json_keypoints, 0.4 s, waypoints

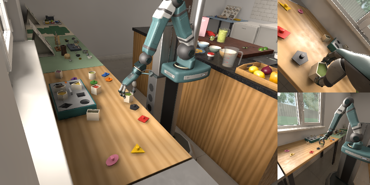R 84 -419 48, -4 0 -100, 8 -100 0, 45, tips 15 17 124, 24 77 125, 6 77 125. Base. Camera 1020 -888 643, -76 44 -48, 47 88 5
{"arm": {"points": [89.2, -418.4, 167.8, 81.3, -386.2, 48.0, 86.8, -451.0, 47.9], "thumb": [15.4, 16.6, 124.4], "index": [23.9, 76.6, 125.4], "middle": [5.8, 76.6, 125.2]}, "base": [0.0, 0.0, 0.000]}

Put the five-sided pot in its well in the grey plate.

{"arm": {"points": [77.0, -468.1, 232.5, 69.4, -443.8, 112.5, 73.5, -494.0, 112.7], "thumb": [16.3, 32.3, 122.2], "index": [22.9, 67.6, 124.3], "middle": [5.9, 67.7, 123.1]}, "base": [-0.1, 0.0, 0.001]}
